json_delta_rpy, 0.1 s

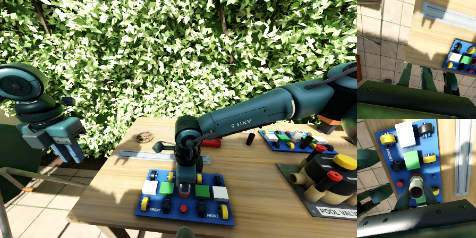R 339 -7 81, 1 0 -100, 100 -3 1, 33. L 330 310 193, -1 0 -100, -3 -100 0, 26. Base. Camera 119 4 461, 85 4 -53, 5 -100 0

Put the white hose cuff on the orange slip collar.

{"right": {"position": {"x": 1.0, "y": 0.6, "z": -3.0}, "grip": 0.01}}
